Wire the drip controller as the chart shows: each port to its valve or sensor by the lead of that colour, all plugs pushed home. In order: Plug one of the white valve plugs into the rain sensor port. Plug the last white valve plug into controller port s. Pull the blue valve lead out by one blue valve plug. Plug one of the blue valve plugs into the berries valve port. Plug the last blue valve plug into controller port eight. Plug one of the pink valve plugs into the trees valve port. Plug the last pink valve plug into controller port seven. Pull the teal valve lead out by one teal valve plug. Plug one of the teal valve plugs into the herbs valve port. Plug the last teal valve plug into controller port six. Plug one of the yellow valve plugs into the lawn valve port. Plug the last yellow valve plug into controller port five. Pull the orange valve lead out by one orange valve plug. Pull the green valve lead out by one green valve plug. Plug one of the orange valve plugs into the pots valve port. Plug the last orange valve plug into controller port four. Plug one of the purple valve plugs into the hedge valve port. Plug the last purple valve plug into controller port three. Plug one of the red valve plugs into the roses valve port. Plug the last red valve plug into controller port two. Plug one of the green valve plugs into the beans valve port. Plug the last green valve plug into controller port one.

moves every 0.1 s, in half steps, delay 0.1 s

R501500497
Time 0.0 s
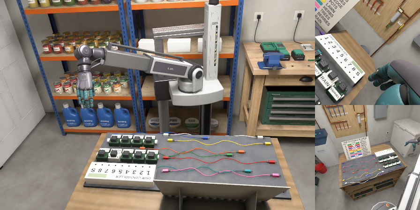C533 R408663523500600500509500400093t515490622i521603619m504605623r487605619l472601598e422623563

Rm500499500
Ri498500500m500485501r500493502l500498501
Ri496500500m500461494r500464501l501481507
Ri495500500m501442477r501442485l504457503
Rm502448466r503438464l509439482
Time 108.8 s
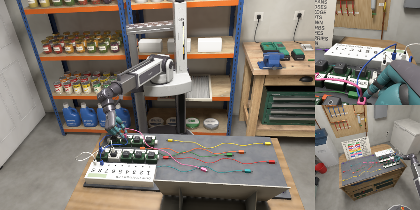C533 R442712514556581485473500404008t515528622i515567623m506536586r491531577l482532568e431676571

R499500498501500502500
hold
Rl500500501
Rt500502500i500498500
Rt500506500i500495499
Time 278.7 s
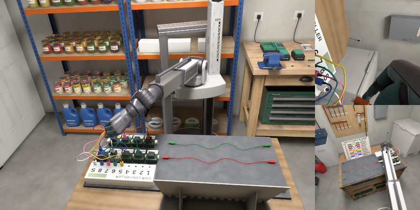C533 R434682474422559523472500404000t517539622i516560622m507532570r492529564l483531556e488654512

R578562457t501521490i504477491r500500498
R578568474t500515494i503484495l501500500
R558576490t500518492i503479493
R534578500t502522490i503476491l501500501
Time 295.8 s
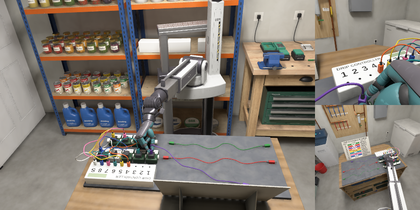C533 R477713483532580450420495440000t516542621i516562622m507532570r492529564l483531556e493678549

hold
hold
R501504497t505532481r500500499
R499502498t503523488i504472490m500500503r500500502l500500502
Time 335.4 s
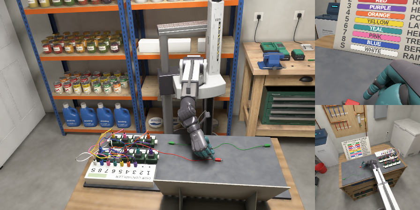C533 R550722477556582491483501401007t515529622i515566623m506536587r491531578l482532570e527683534

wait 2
R505502496
R511506494
R514510493
R515512495
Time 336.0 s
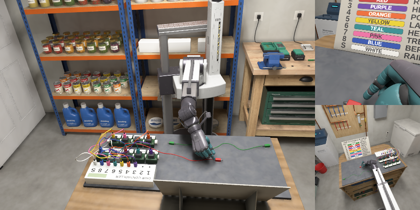C533 R551722477556582491483501401007t515529622i515566623m506536587r491531578l482532570e528683534

R515516495
R511518494
R507516495
R503510497498502501500
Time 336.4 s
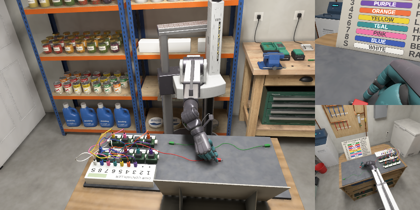C533 R554725476556582491483501401007t515529622i515566623m506536587r491531578l482532570e531686533

hold
R500502500500500500500
hold
hold
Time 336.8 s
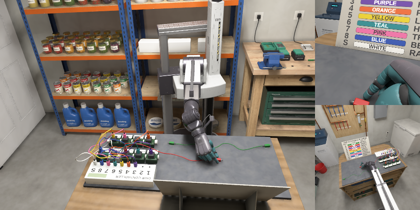C533 R554726476556582490483500402007t515529622i515566623m506536587r491531578l482532570e531687533

Rt500501500
Rt500504501i500497500
hold
Rt500505500
Rt500506499i501496499
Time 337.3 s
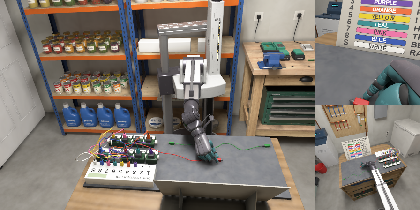C533 R554726476556582490483500401004t515531623i516563622m506536587r491531578l482532570e531687533

Rt500506499i501495499
Rt499506499i500497499
Rt499501499i499507501
Rt501514494i501494498m500499498r500500497l501500499
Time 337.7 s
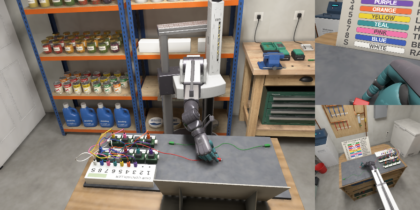C533 R554726476556582490483500401000t516534623i516561622m506536587r491531578l482532570e531687533

Rt503526487i504479493m500498496r500499496l501499496
Rt504532481i506467486m500498496r500499496l502499496
Rt503522489i504475491m500498496r500499496l502499496
Rt501513494i500484495m501498496r500499496l502500496
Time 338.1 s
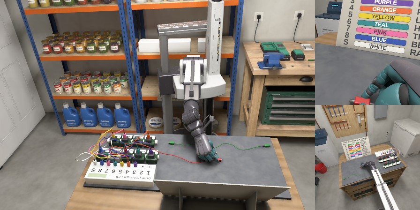C533 R554727476556582490483500402000t515540620i517562622m506535584r492530575l483531567e531687533

Rt502510496i502487497m501498496r500499496l501499496
Rm500499496r500499496l501499496
Rm500499496r500499496l501499496
Rt502515495i503484495m500499496r500499496
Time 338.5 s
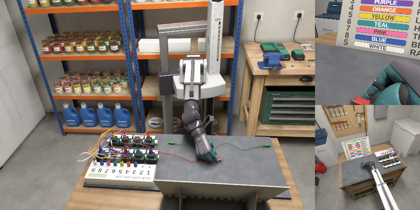C533 R554727476556582490483500402000t516539620i516562622m507533580r492529571l484530562e531687533

Rt502516495m500499496r500499496
R497494499m500499496r500499496l500501499
R492478501t502516494m500499496r500500496l500501499
R485454505501500502500m500499496l500501499
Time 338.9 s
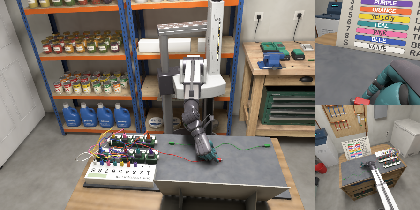C533 R554726476556582490483500401000t516539622i517562622m507532575r492528567l484530558e531687533

R477422508502500506500
R474400509502500512500t503517493i502483495m500500497r500500497
R472392510504502518500t503521490i502479493
R470392511505502519500t504525488i504475491m500501498
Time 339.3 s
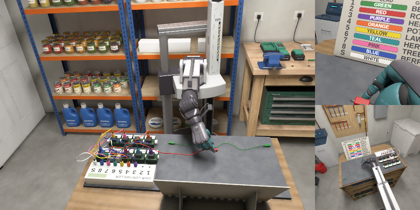C533 R549708477551586491482500402000t516539622i517562622m507532571r492528565l483531557e529673534

R467394510505500519500t504527486i505471489
R462396512505500519500t505530483i506468487
R457398516506500521500t505533480i507465484
R451402518506502521500
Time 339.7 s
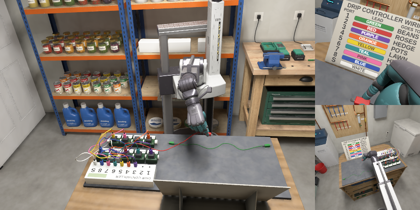C533 R541686480538592493481501402000t516540621i516561622m507533570r492528565l483531557e528651535

R445408520507502521500
R437414520507500519500
R430420523505500519500
R425426527506500521500
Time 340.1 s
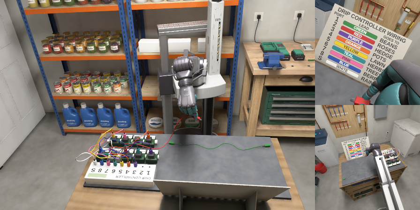C533 R529667485524597497480502402000t516540621i516561622m507533570r492528565l483531557e524631537

R419434529506500521500
R413442531506500521500
R410452532506502521500
R408458533506502521500
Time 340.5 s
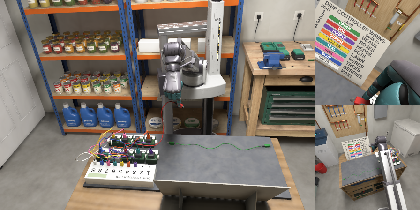C533 R511654491509600500479502402000t516540621i516561622m507533570r492528565l483531557e515617540

R404464535506500521500
R403470533506500521500
R401474533506502521500
R401476531506502521500
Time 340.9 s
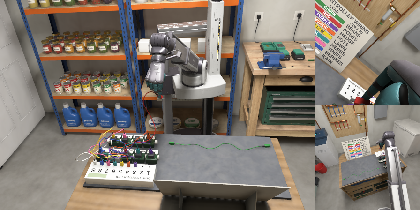C533 R490646499494600503478502402000t516540621i516561622m507533570r492528565l483531557e504609545

R399478532506502523500
R400480530506500523500
R399484528506500521500
R396488525506502521500
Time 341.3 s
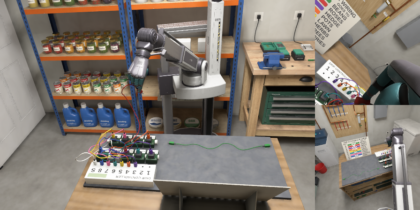C533 R468641506479598507478502403000t516540621i516561622m507533570r492528565l483531557e493605549

R395494521506502521500
R395500516506502521500
R394506513506502521500
R394514506506502521500
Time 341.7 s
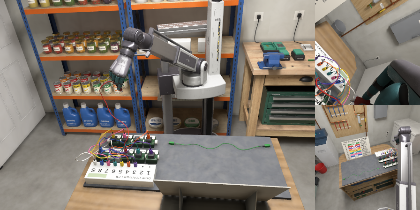C533 R445640510465593511476502403000t516540621i516561622m507533570r492528565l483531557e479604551

R397524497506500521500
R404536486504500524500
R412550468504502524500
R427562452504502522500
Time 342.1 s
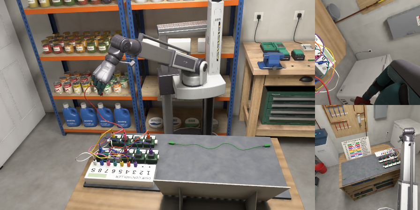C533 R423646510452586514475502403000t516540621i516561622m507533570r492528565l483531557e466610549

R451572435504500522500
R474578422504500522500
R493580415506500521500
R509580414504500522500
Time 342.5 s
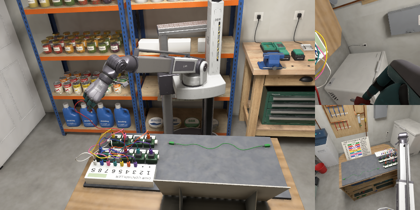C533 R413660496440578518474502403000t516540621i516561622m507533570r492528565l483531557e461625536

R524580413504500522500
R538578416504500522500
R554572421504500522500
R568566429503500520500
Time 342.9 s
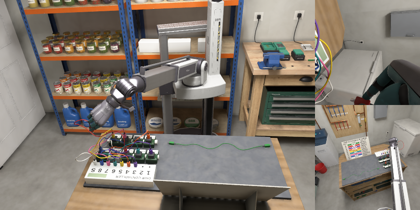C533 R417676479428567521473501404000t516540621i516561622m507533570r492528565l483531557e468643520

R582558439504500518500t506532481i507467485
R592548450502500512500t505526486i505474490r500501498l500500499
R600536460502500506500t505529484i505470488
R604530469t505532481i506467485l501500500
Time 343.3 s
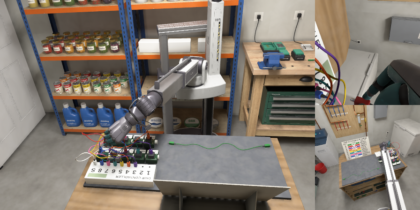C533 R435687468422558522473500404000t516540622i516562622m507533570r492529564l483531556e486658508

R606528477t506533479i507465484l501500501
R605532479t505533480
R602540482r499500499l500500501
R590550485
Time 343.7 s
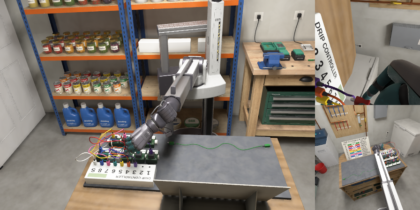C533 R457694463421557522473500404000t516540621i516561622m507533570r493529564l483531556e506664504

R568562493
R542568500
R520556501
R505538502
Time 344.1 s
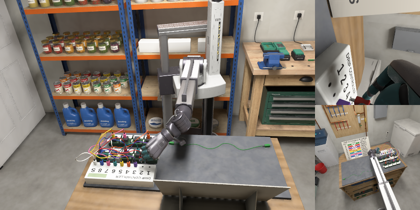C533 R469705462421557522473500404000t516540621i516561622m507533570r492529564l483531556e519674503

Rt505531481i506467485
R498504501t504524487i505475491m500500499r500500498l501500500
Rt502516493i502484495
Rt502515493
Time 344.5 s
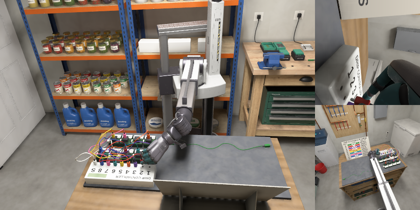C533 R470710462421558522473500404000t516540621i516562622m507533570r492529564l483531556e519678503

hold
R500500500r500500499
hold
R500504500501500502500
R498510501501500504500
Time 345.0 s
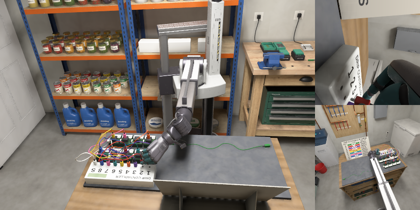C533 R470710462421558522473500404000t516540621i516562622m507533570r492529563l483531556e519678503

R498512501
R500510500501500502500
R500508500
R500508500
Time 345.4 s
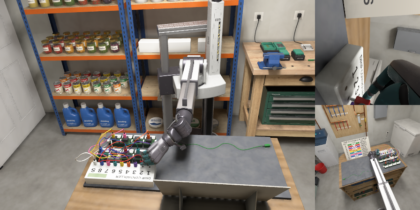C533 R470712463420556523473501404000t516540621i516562622m507533570r492529563l483531556e520681503

R500508500
R500508500t502517493i503482495l500500501
R498508501
R496508501t503520491i504478493
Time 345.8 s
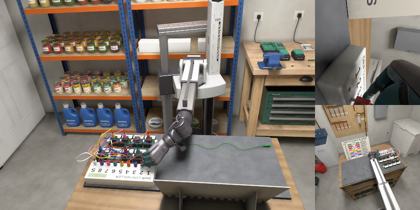C533 R470713463420556523473500404000t516540621i516562622m507533570r492529563l483531556e520682503

R496508501t504523488i504474490
R498508501t505526486i505470489
Rt505528484i504466486
Rt507530482i504462482
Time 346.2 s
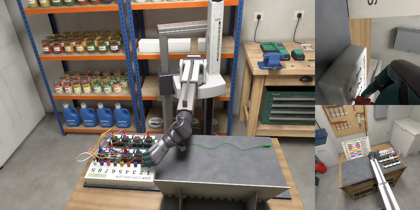C533 R470713463420556522473500404000t515542621i520563623m507533570r492529563l483531556e520683503

Ri506464483
Rt509530481i507467484
Rt509531481i507467485
hold
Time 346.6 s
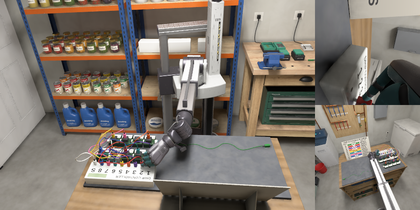C533 R470714463420556523473500404000t514542621i516559622m507533570r492529563l483531556e520683503

hold
hold
hold
hold
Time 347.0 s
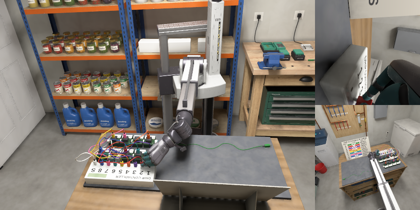C533 R470714463420556523473500404000t514542620i516560622m507533570r492529563l483531556e520683504

hold
R498506501
R499508503
R499510503
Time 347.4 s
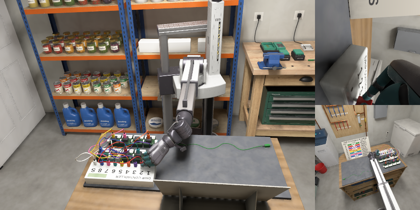C533 R470714463420556523473500404000t514542620i516561622m507533570r492529563l483531556e520683504

R498510501t510530482
hold
hold
hold
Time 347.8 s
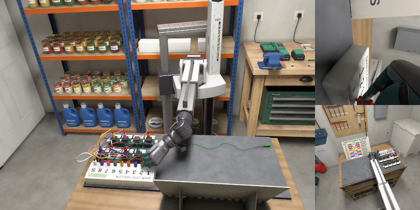C533 R470714463420556522473500404000t516542621i516561622m507533570r492529563l483531556e520684504

hold
hold
hold
hold
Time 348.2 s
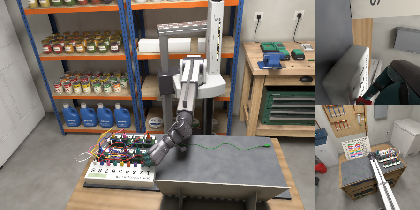C533 R470714463420556523473500404000t517541621i516561622m507533570r492529563l483531556e520684504

hold
hold
hold
hold
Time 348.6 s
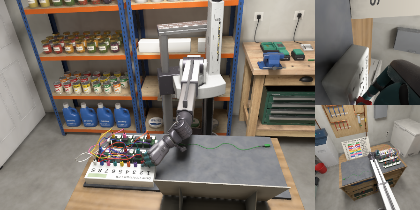C533 R470714463420556522473500404000t518541621i516561622m507533570r492529563l483531556e520684504

R497508499
R497510497
R497512497
R497514499
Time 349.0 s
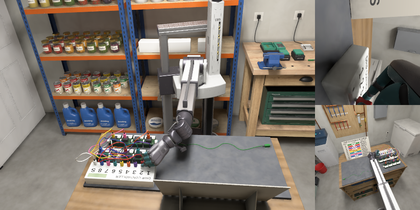C533 R470714463420556523473500404000t518541621i516561622m507533570r492529563l483531556e520684504

R496516499t505532480
R496518501
R496518501
R496518501
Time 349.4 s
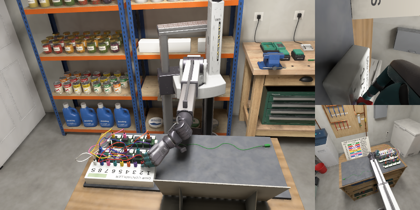C533 R470715463420555522473500404000t517541621i516561622m507533570r492529563l483531556e520684504

R496518499t504531481i507465484
hold
R496514499
R496504501
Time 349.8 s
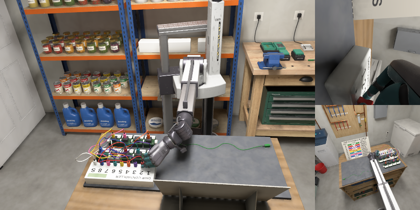C533 R470716463420555522473500404000t515542621i516562622m507533570r492529563l483531556e520685504

R496502501
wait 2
R498502501t502517492i503481494
Rt499500500i500501500r500500499
R498500501t500499500r500499500
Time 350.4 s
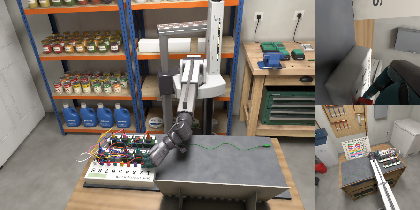C533 R470716463420556523473500404000t515541621i516563622m507533570r492529563l483531556e520685504

Rr499500500
R497500499t500499500i500499500r500501500
R499502496i499500500r500501500
R499502496t500495500i499504501m500500501
